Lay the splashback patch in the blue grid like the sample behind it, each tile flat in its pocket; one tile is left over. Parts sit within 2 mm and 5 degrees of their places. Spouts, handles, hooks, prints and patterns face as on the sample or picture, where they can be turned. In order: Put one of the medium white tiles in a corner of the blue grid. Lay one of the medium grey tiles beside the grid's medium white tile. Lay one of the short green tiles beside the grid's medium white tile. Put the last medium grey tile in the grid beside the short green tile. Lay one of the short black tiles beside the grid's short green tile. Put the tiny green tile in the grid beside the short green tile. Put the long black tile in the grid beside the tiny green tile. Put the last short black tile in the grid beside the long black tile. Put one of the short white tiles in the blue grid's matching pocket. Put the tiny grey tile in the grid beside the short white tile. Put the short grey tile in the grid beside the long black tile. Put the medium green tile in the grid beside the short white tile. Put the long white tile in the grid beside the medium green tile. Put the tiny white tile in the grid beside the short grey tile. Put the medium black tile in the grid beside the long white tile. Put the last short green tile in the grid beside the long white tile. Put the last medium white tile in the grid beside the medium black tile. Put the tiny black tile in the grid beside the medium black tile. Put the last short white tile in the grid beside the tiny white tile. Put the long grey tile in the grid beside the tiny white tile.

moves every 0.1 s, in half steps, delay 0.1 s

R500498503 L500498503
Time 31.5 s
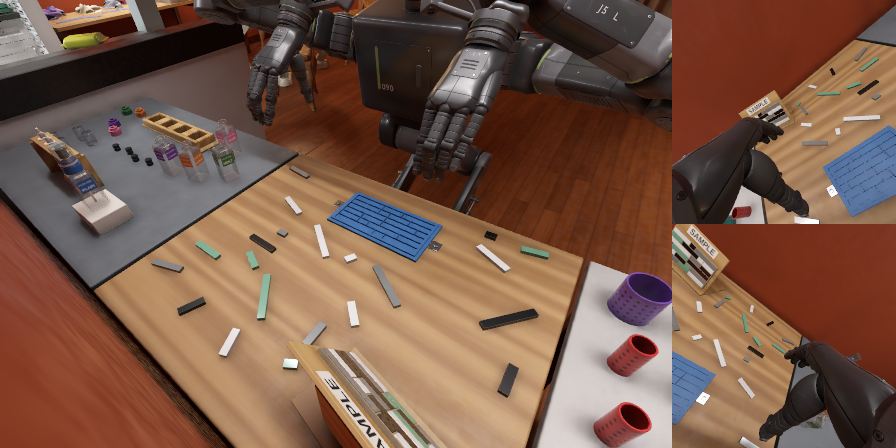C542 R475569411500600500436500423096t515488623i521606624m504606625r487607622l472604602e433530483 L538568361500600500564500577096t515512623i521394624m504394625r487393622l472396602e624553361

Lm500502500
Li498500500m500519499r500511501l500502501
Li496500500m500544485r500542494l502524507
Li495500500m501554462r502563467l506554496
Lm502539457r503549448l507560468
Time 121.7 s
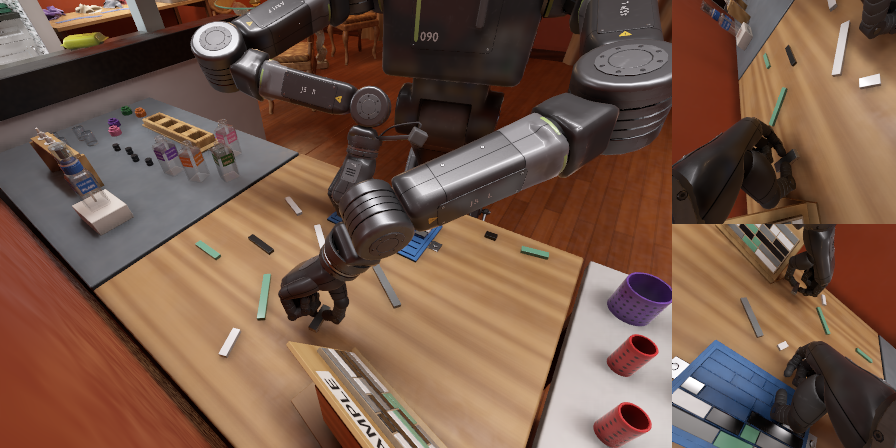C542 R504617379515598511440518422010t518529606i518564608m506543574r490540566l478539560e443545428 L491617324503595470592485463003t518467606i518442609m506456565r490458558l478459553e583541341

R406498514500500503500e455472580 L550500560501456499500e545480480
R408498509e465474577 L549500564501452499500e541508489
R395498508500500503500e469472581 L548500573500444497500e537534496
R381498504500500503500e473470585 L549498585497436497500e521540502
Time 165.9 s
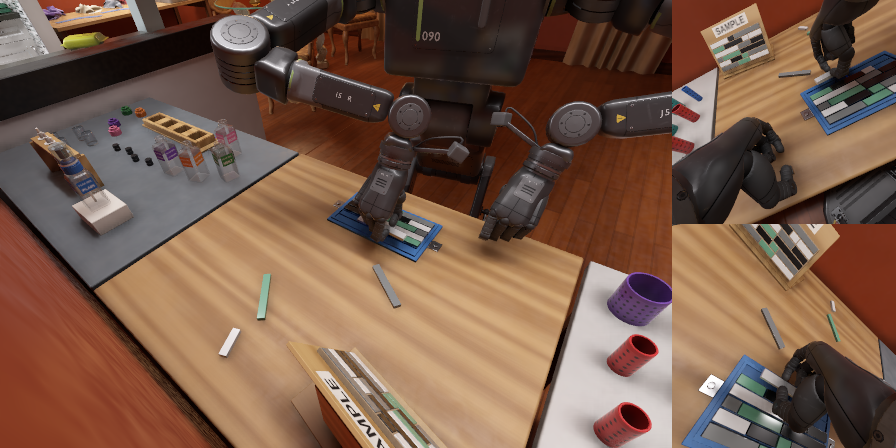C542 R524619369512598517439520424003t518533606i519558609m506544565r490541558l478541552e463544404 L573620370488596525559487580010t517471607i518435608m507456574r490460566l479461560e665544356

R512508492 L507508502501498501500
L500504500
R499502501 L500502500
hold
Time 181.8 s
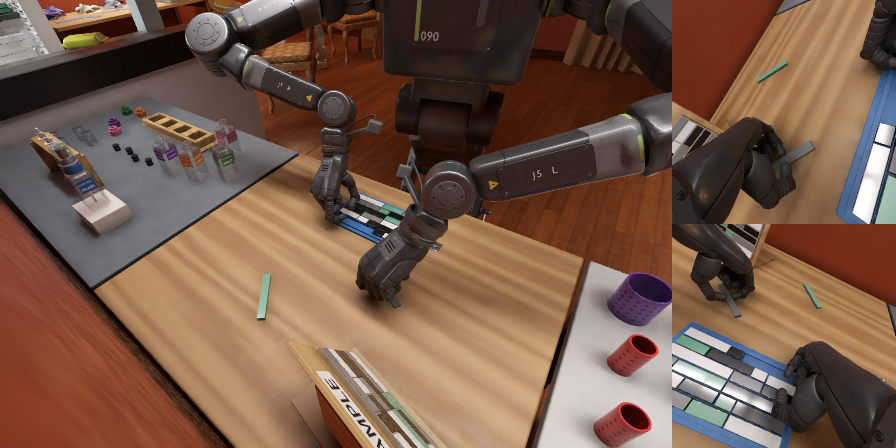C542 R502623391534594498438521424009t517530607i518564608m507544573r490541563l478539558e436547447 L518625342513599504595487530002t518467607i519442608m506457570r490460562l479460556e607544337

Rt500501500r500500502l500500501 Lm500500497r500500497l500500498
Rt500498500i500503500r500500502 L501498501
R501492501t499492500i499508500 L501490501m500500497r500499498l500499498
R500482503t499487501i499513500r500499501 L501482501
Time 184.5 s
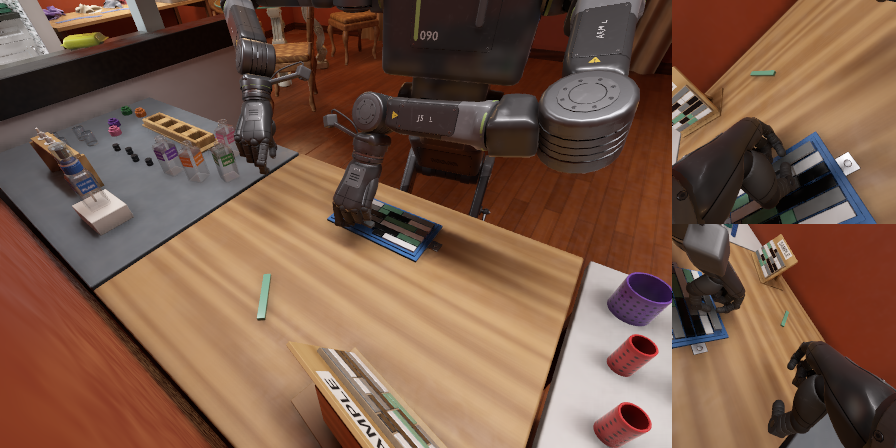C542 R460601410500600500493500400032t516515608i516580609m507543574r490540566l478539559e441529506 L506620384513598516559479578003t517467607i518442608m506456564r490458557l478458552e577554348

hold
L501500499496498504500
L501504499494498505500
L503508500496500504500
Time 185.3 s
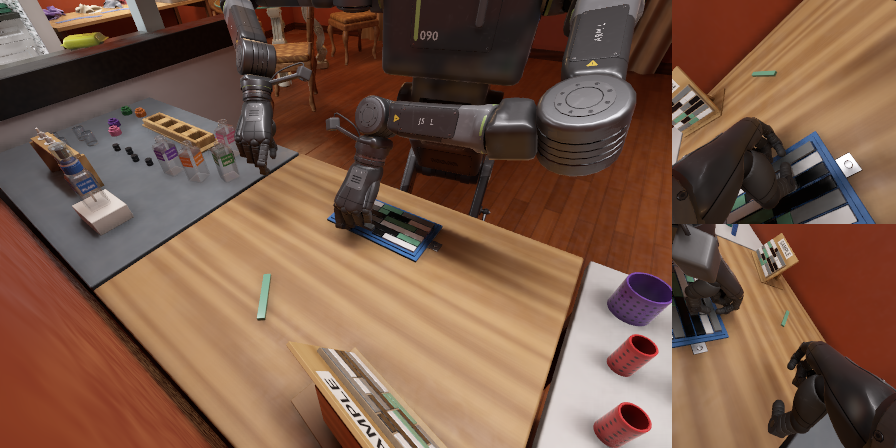C542 R460602410500600500493500400032t516515608i516580609m507543574r490540566l478539559e441529506 L506623383510599513559483579003t517467607i518442608m506456564r490458557l478458552e577556349

L499502501
L497500500501500501500
L500498497503500503500
L500498497501500504500
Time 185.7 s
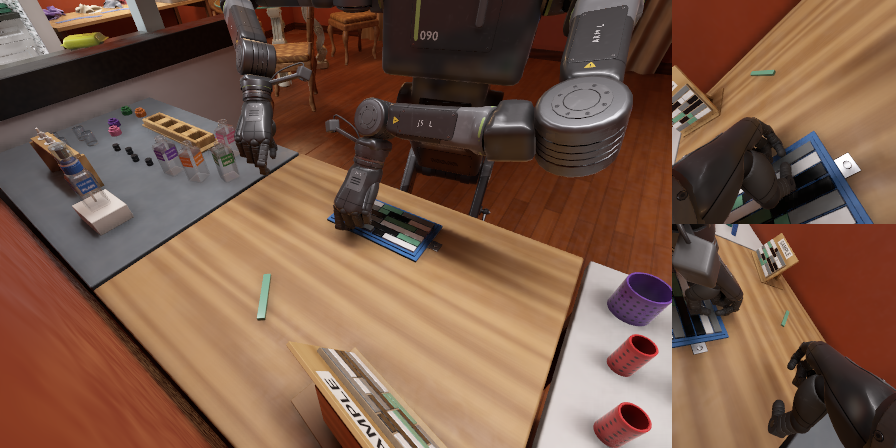C542 R460601410500600500493500400032t516515608i516580609m507543574r490540566l478539559e441529506 L505623384510599514559483579003t517467607i518442608m506456564r490458557l478458552e578556349

hold
L501500499501500501500
hold
hold
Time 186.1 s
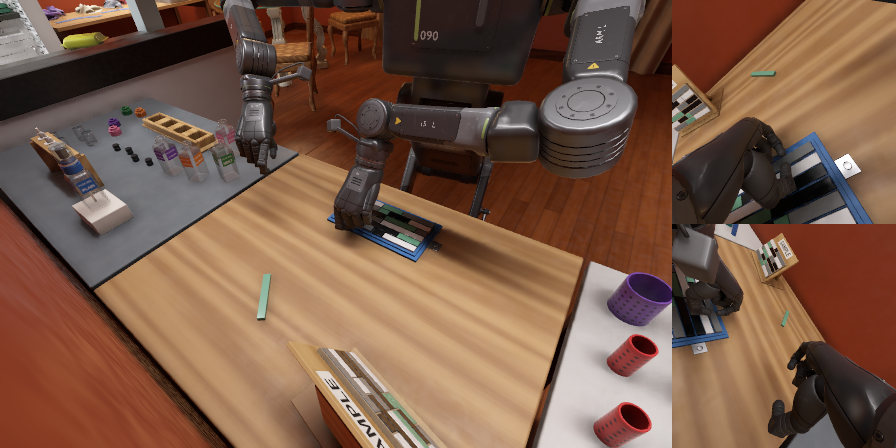C542 R460601410500600500493500400032t516515608i516580609m507543574r490540566l478539559e441529506 L505623384508599515559483579003t517467607i518442608m506456564r490458557l478458552e579556348

hold
Lt500498499i500502499
Lt500501500i500501500
Li500499500
Lt500502500i500498500
Lt500503500i499494500m500500502r500501502l500501501
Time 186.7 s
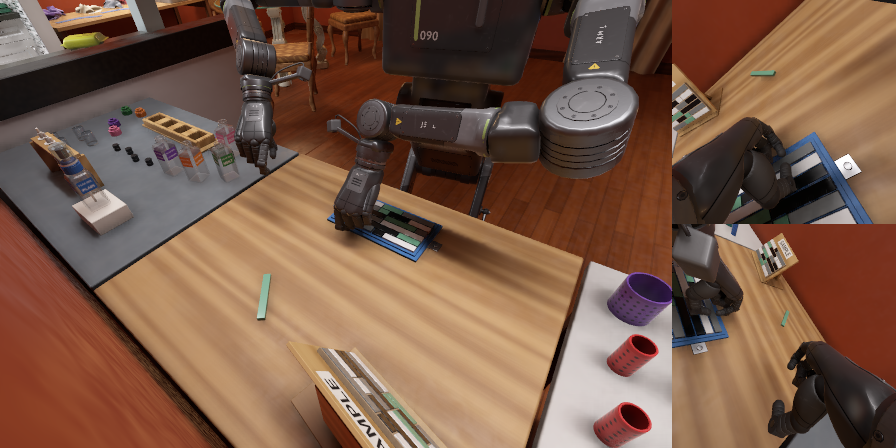C542 R460602410500600500493500400032t516515608i516580609m507543574r490540566l478539559e441529506 L505623383508599515559483579004t517468607i518442608m506456564r490458557l478458552e579556348

Lt500501500m500501505r500501504
Lm500500506l501502503
Lm500500506l501502503
Lm500500505r500500502l501502503
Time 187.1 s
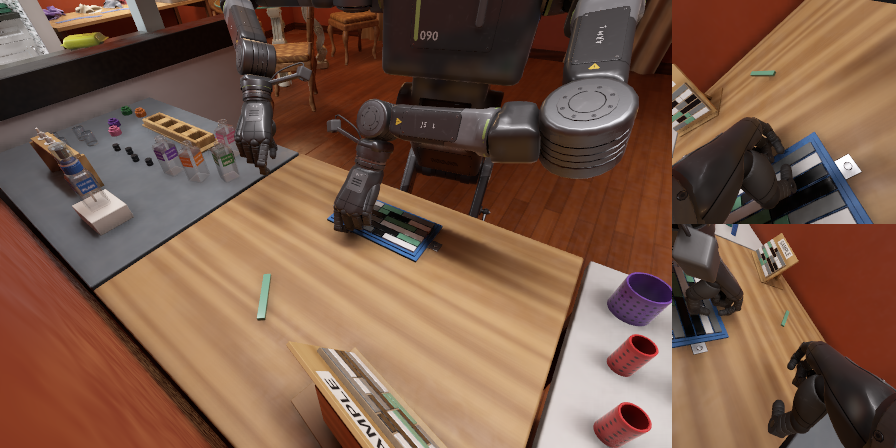C542 R460601410500600500493500400032t516515608i516580609m507543574r490540566l478539559e441529506 L505623383508599515559483579008t517469607i518437608m506456570r490459561l479460554e579556348

Lr500500502l500501503
Lm500500502r500500502l500500502
Lr500500502
Lr500500502l500500501
L501498499t500503500i500498500l500500501
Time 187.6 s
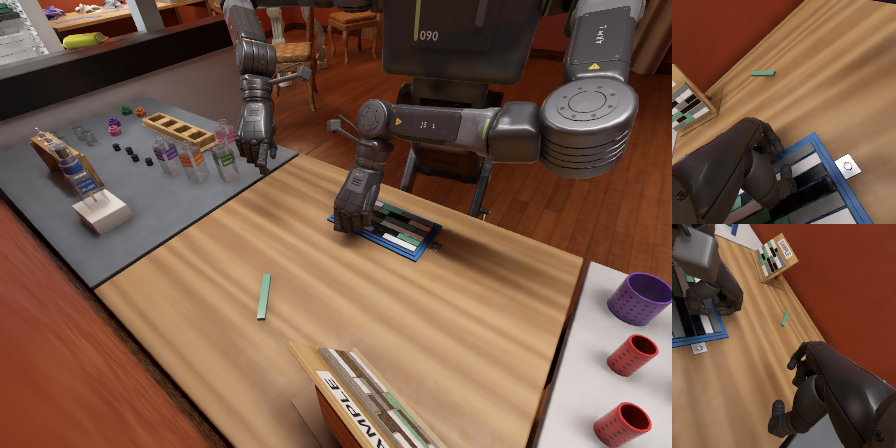C542 R460601410500600500493500400032t516515608i516580609m507543574r490540566l478539559e441529506 L505623383508599515559483579008t517469607i518436608m506456574r490459564l478462558e579556348

L501490499t499509500i499492500r500501501l501500501
L503482497t499513501i498487499r500501501l501499501
L512476492499502501500t499512502i498488501
L522474482499506501500t499508501
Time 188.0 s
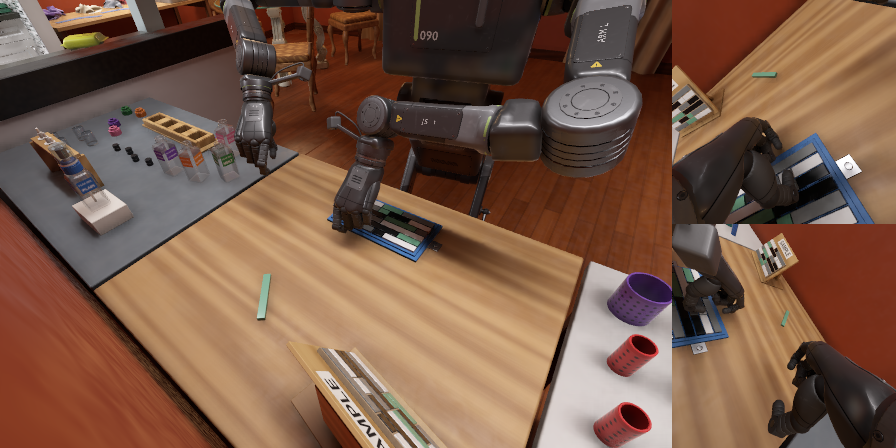C542 R460602410500600500493500400032t516515608i516580609m507543574r490540566l478539559e441529506 L506621383508599514560484579027t516482608i516424608m506456574r490460566l479461559e579555347

L541478462497512503500e546470468
L560482444496520501500i500499500
L581484425494526503500
L592482417494530505500e632456462
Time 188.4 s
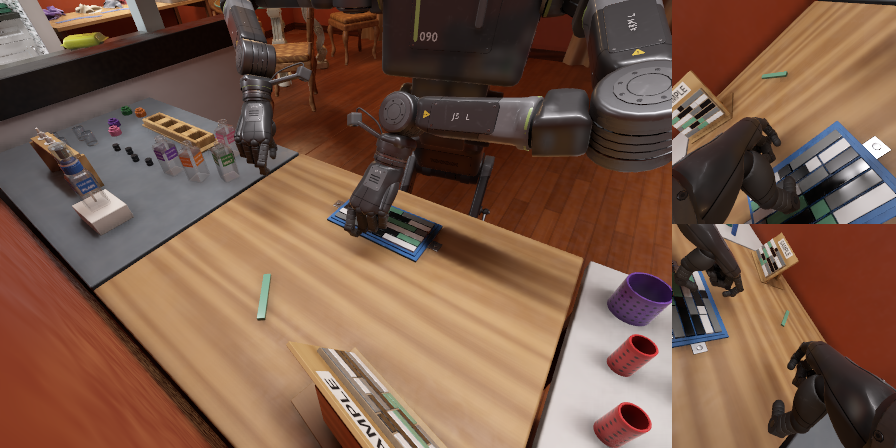C542 R460602410500600500493500400032t516515608i516580609m507543574r490540566l478539559e441529506 L517617372508599510569487571032t516485608i516421609m506456574r490460566l479461559e595548339

L598476412494530505500e648446471
L599466410494532505500e652438487
L599460410496532507500e654434504
L599460410496532507500e651436521
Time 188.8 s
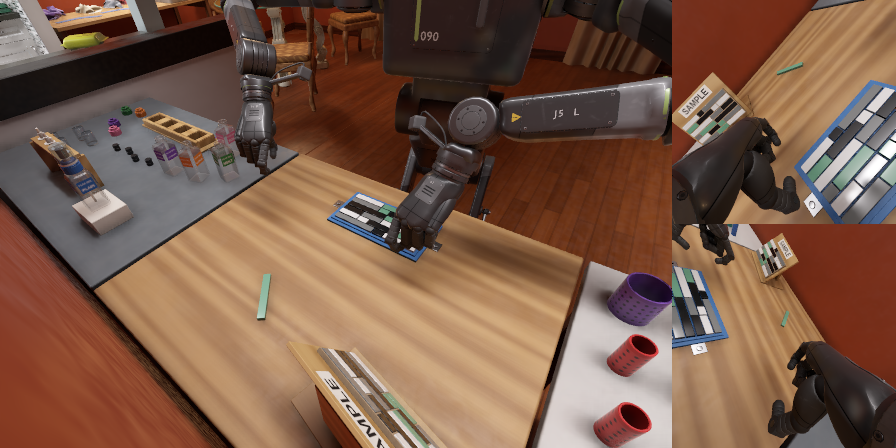C542 R460602410500600500493500400032t516515608i516580609m507543574r490540566l478539559e441529506 L537611353505600504584493554032t516485608i516421609m506456574r490460566l479461559e626536336

L596462416497530506500e633444535
L589464420497528506500e615448541
L573470432497524506500e584454537
L557476444497518506500
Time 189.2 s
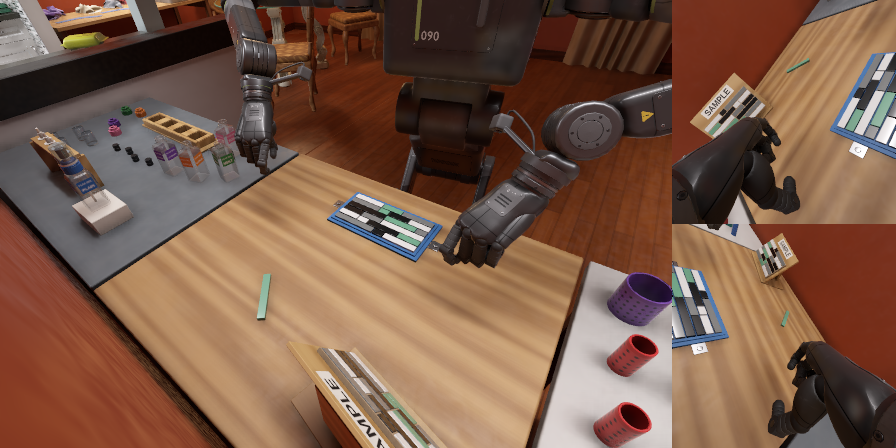C542 R461601410500600500493500400032t516515608i516580609m507543574r490540566l478539559e441529506 L555604337501600501593498536032t516485608i516421609m506456574r490460566l479461559e650525343

L540484460497514503500
L525490477
L512496489500504500500
hold
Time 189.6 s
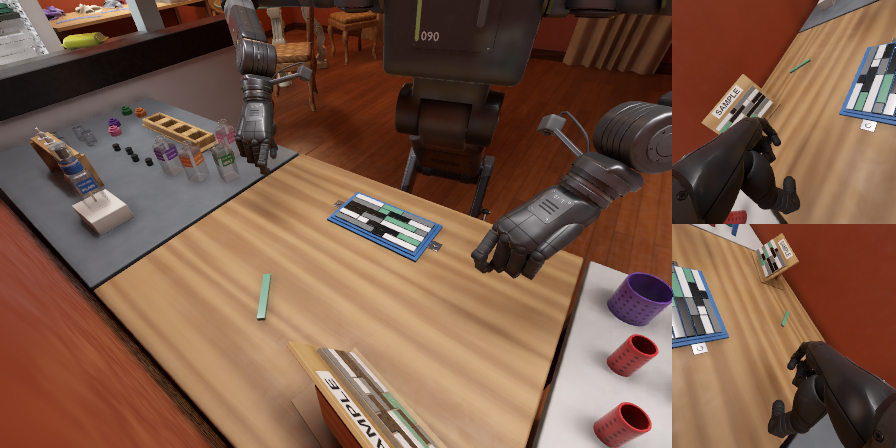C542 R460601410500600500493500400032t516515608i516580609m507543574r490540566l478539559e441529506 L561601331500600500595501530032t516485608i516421609m506456574r490460566l479461559e656523347

hold
hold
hold
hold
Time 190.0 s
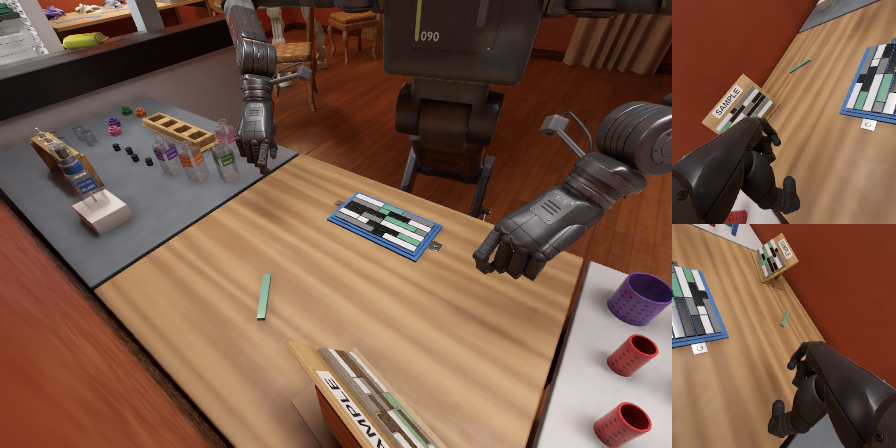C542 R460601410500600500493500400032t516515608i516580609m507543574r490540566l478539559e441529506 L561601331500600500595500530032t516485608i516421609m506456574r490460566l479461559e655523347

hold
hold
L500500500
hold
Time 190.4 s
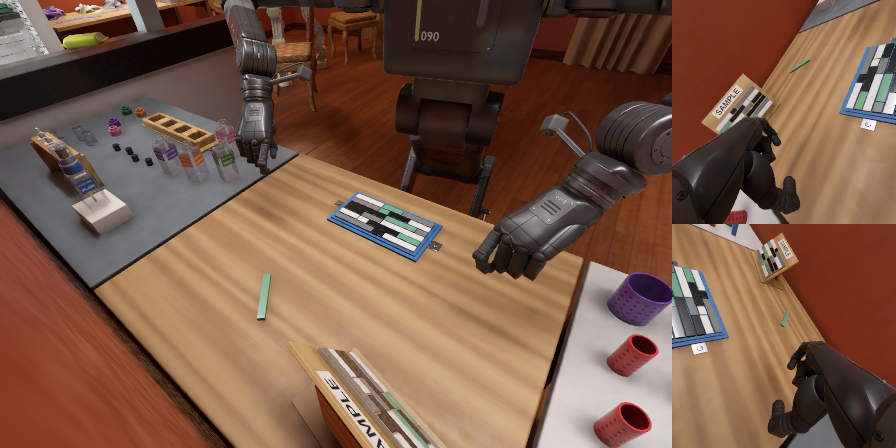C542 R460601410500600500493500400032t516515608i516580609m507543574r490540566l478539559e441529506 L560601331500600500595500530032t516485608i516421609m506456574r490460566l479461559e655523347

hold
hold
hold
hold
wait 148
done
